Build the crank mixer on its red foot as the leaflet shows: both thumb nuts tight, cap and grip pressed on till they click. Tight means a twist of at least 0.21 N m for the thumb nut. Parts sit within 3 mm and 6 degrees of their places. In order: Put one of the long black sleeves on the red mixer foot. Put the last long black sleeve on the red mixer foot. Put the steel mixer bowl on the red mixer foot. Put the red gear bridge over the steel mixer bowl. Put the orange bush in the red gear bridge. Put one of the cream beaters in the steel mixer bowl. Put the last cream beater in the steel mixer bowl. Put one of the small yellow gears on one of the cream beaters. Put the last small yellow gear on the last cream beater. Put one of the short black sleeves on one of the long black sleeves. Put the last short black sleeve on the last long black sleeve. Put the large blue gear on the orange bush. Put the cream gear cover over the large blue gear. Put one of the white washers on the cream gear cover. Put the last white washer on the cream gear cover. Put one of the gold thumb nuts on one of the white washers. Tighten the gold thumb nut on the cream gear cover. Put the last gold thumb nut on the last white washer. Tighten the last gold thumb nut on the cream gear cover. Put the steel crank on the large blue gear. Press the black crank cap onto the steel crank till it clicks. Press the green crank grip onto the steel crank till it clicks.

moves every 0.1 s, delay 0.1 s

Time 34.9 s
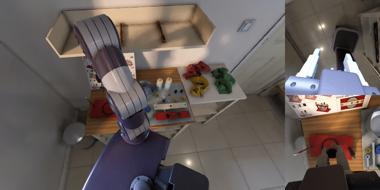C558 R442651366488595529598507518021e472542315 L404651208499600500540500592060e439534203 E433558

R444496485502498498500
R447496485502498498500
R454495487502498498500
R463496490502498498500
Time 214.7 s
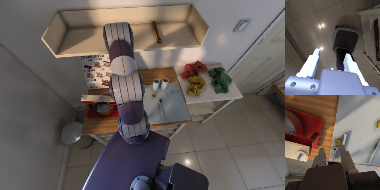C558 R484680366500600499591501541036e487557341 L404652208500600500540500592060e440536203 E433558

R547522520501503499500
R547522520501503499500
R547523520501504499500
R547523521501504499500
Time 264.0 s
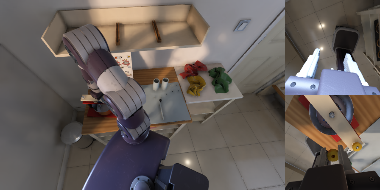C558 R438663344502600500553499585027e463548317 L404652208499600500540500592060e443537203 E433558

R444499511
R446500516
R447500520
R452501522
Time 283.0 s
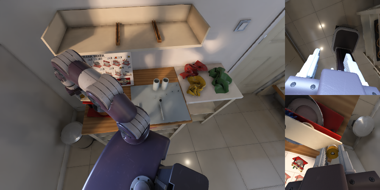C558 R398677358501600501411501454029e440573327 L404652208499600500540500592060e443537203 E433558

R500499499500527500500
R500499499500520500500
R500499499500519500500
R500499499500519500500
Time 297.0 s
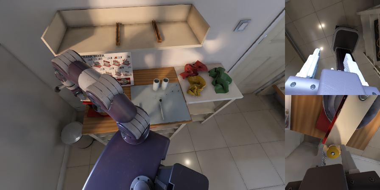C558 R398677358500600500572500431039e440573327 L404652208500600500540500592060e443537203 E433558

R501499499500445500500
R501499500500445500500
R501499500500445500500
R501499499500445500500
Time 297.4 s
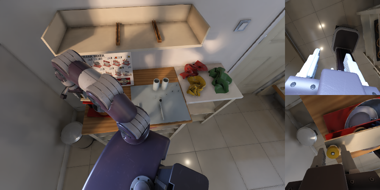C558 R398677358500600500600500505039e440573327 L404652208500600500540500592060e443537203 E433558

R501499499500445499500
R500499499500445499500
R500499500500445500500
R501499500500445500500
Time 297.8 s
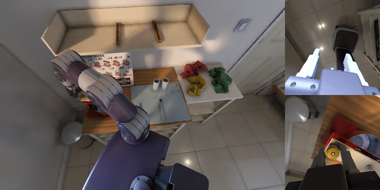C558 R398677358501600500564499577039e440573327 L404652208500600500540500592060e443537203 E433558

R501499499500445500500
R501499499500445500500
R501499499500445500500
R501499500500445500500
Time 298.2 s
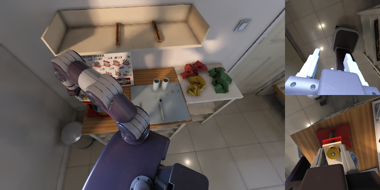C558 R398677358501600500488500599039e440573327 L404652208500600500540500592060e443537203 E433558

R501499500500445500500
R501499500500445500500
R501499499500446500500
R501499499500445500500
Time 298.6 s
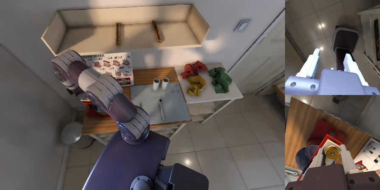C558 R398677358501600500419501559039e440573327 L404652208500600500540500592060e443537203 E433558

R501499499500445500500
R501499500500444500500
R500499500500444500500
R500499499500445500500
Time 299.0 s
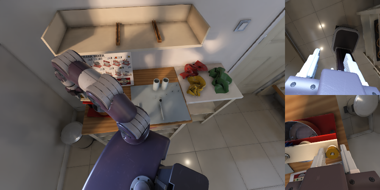C558 R398677358501600500402501481039e440573327 L404652208500600500540500592060e443537203 E433558

R501499499500457501500
R501499499500479501500
R501499500
hold
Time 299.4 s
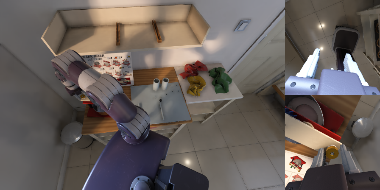C558 R398677358500600500422500437039e440573327 L404652208500600500540500592060e443537203 E433558

R501499500500501500486
R501499499
R501499499500500500500
hold
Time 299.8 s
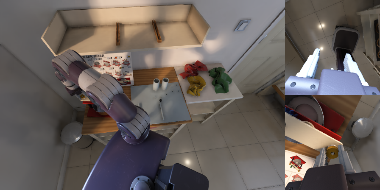C558 R398677358501600500422501437029e440573327 L404652208500600500540500592060e443537203 E433558

R501499499500512500500
R501499499500534500493
R500499499500549500504
R500499499500554500500
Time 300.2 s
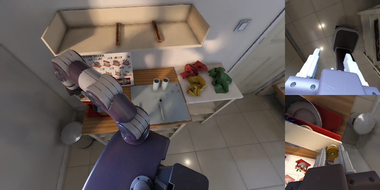C558 R398677358501600500406501465029e440573327 L404652208500600500540500592060e443537203 E433558

R500499498500555500500
R500499498500555500500
R500499498500555500500
R500499499500555500500
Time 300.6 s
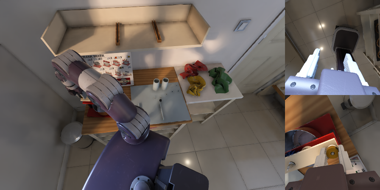C558 R398677358501600500411500545029e440573327 L404652208499600500540500592060e443537203 E433558

R500499499500555500500
R499499499500555500500
R499499499500554500500
R499499499500555500500
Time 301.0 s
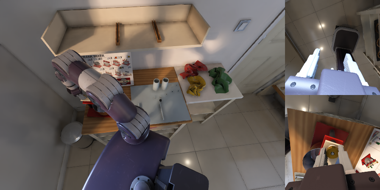C558 R398677358501600500471500596029e439573327 L404652208499600500540500592060e443537203 E433558

R500499499501556501500
R500499499501555501500
R501499499500555500500
R501499499499555500500
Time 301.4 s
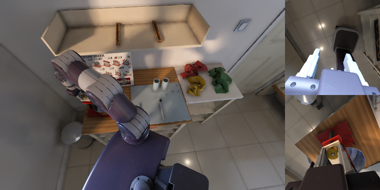C558 R398677358501600501550499587028e440573327 L404652208500600500540500592060e443537203 E433558

R501499498500556501500
R501499498500555501500
R501498498500554500500
R500498498500555500500
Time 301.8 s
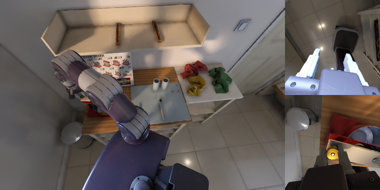C558 R398677358501600501597499522028e440573327 L404652208499600500540500592060e443537203 E433558

R500498498500555501500
R500498498500556501500
R500498498500556501500
R499498498500555500500
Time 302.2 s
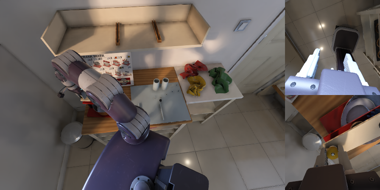C558 R398677358501600500583499444028e440573327 L404652208499600500540500592060e443537203 E433558

R499498498500554500500
R499498498500555501500
R499498499501555501500
R499498499501555501500
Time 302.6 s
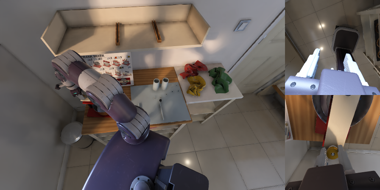C558 R398677358501600500516500401028e439573327 L404652208499600500540500592060e443537203 E433558

R499498499501543501500
R499498499501521501500
hold
R499498500500501500500
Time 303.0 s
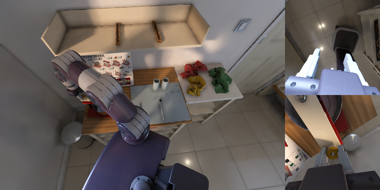C558 R398677358501600500467501405028e439573327 L404652208500600500540500592060e443537203 E433558

hold
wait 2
R501499499500500500500
hold
hold
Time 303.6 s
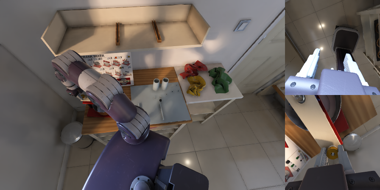C558 R398677358502600500466500406028e440573327 L404652208500600500540500592060e443537203 E433558

hold
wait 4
R501499499500500500515
R500499499500499501511
R499499500
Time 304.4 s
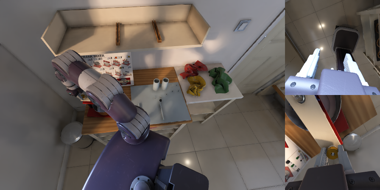C558 R399677358501600500466500406042e440573327 L404652208500600500540500592060e443537203 E433558

hold
R500499500501495500500
R501499499501477500500
R501499499500459500500
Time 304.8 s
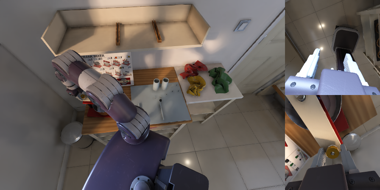C558 R398677358501600501474501403039e440573327 L404652208500600500540500592060e443537203 E433558

R501499499500452500500
R501499500500450500500
R501499500500449500500
R500499500499450500500
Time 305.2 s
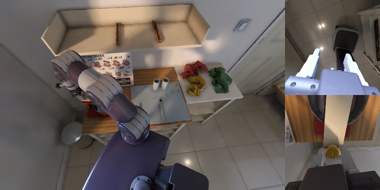C558 R398677358501600501543500410039e440573327 L404652208500600500540500592060e443537203 E433558

R501499499499450500500
R501499499500450500500
R501499499500450500500
R501499499500449500500
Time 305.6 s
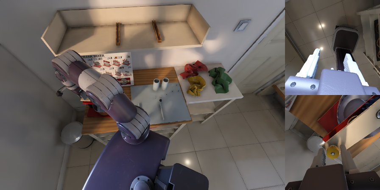C558 R398677358501600500593500463039e440573327 L404652208500600500540500592060e443537203 E433558

R501499500500449500500
R501499500500450500500
R501499499500450500500
R501499499500454500500
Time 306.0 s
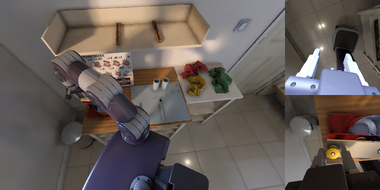C558 R398677358500600500593499537039e440573327 L404652208500600500540500592060e443537203 E433558

R500499499500473500500
R500499500500491500500
R501499500500499500500
R501499500500500500486
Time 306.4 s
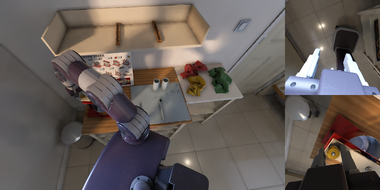C558 R398677358500600500575500566039e440573327 L404652208500600500540500592060e443537203 E433558

R501499499
hold
hold
R501499499500505500493
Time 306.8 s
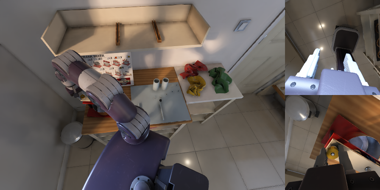C558 R398677358500600500575500566029e440573327 L404652208500600500540500592060e443537203 E433558

R501499499500523500504
R501499499500538500500
R500499499500533500500
R500499499500523500500
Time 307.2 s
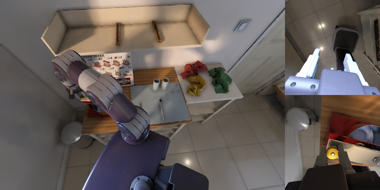C558 R398677358501600500595499531028e440573327 L404652208500600500540500592060e443537203 E433558

R500499499500518500500
R500499499500517500500
R500499499500495500500
hold
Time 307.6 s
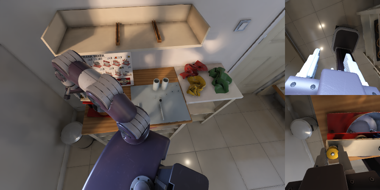C558 R398677358501600500599499516028e439573327 L404652208499600500540500592060e443537203 E433558

hold
hold
hold
R501499499500499500490
hold
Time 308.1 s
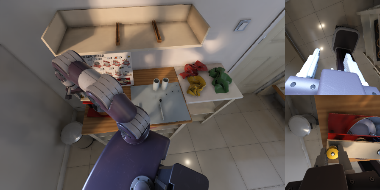C558 R398677358501600500598499521028e439573327 L404652208500600500540500592060e443537203 E433558

hold
hold
R500499499500501500500
R500499499500505500500
R500499499500507500500
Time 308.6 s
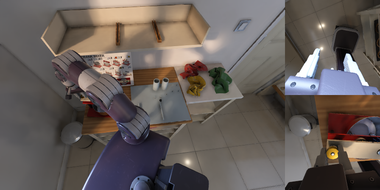C558 R398677358501600500598499519027e439573327 L404652208499600500540500592060e443537203 E433558

hold
hold
R500499499500506500500
R500499499500511500500
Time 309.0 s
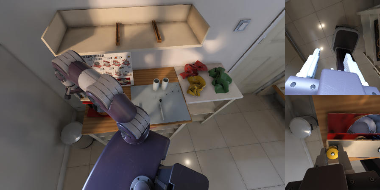C558 R398677358501600500599499513027e439574327 L404652208500600500540500592060e443537203 E433558

R500499499500512500500
R500499499500511500500
R500499499500508500500
hold
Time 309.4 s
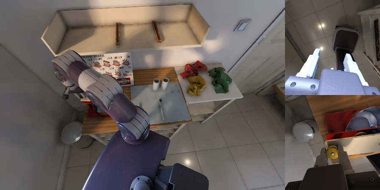C558 R398677358501600500600499499027e439574327 L404652208500600500540500592060e443537203 E433558

hold
R500499499500504500500
R500499499500507500500
hold
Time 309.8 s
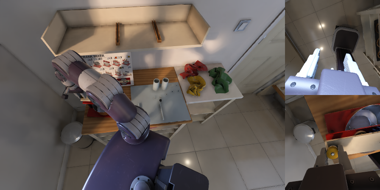C558 R398677358501600500600499494027e439574327 L404652208499600500540500592060e443537203 E433558

hold
R500499499500502501515
R500499499500502501508
R500499499501501500500
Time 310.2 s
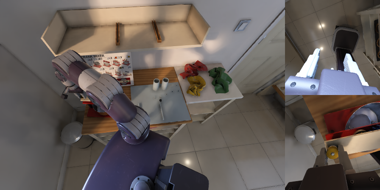C558 R398677358501600500600499492041e440573327 L404652208500600500540500592060e443537203 E433558

hold
R502497499500500500500
R502488500
R502479500
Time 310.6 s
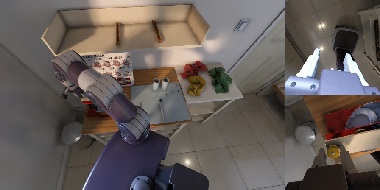C558 R398676358501600500600499491035e440572327 L404652208500600500540500592060e443537203 E433558

R508475498
R517477496500499500500
R530485495500498500500
R542493493500497500500
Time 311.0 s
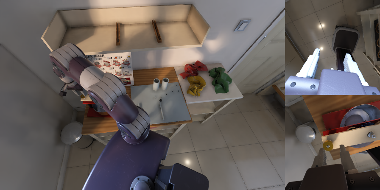C558 R405667357500600500600500493035e446563325 L404652208500600500540500592060e443537203 E433558

R550498492500496500500
R554499491499496499496
R554499490499496499500
R554500490500496499500
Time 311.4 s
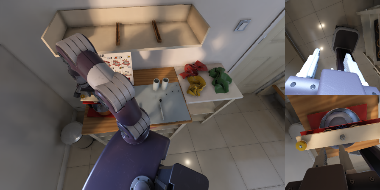C558 R427666353500600500600500499031e458554323 L404652208500600500540500592060e443537203 E433558

R554500491500496499500
R555500491500497499500
R555502490500497499500
R554506490500496499500
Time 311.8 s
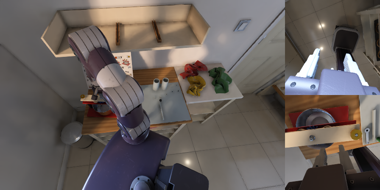C558 R449667349500600500600500504031e470549321 L404652208500600500540500592060e443537203 E433558

R552512491500496499500
R548516492500496499500
R540517493500497499500
R532517495500498499500
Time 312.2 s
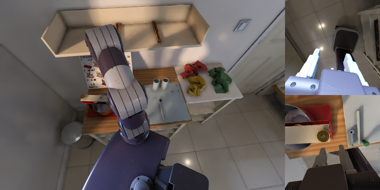C558 R469673346499600500600501509031e478550324 L404652208500600500540500592060e442537203 E433558

R525515496
R521515496500499499500
R523522496501498499500
R528532495501498499500e514527516 Le499500500
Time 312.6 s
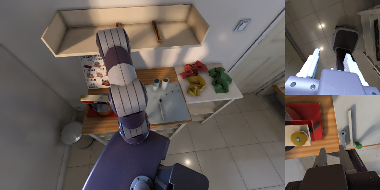C558 R479681344500600500599500511031e483555330 L404652208500600500540500592060e443537203 E433558

R526540496500498500500
R521543496500498500500
R513539498
R507533499
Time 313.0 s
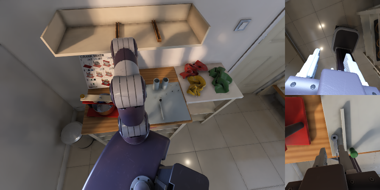C558 R488698342500600499599501514031e488571339 L404651208499600500540500592060e442536203 E433558

R502524499
R500515499
R500507499
hold
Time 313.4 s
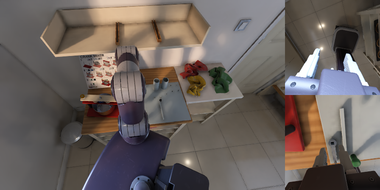C558 R488705342500600500599500514031e488578342 L404651208499600500540500592060e442536203 E433558

hold
hold
R500510499500501500500
R499520499
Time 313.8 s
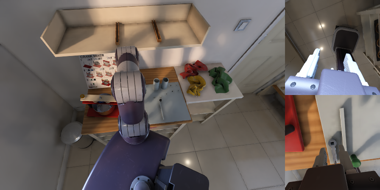C558 R488707342500600500599500513031e488580343 L404651208499600500540500592060e442536203 E433558

R499525499500501500500
R500524500
R500519499
R500512499
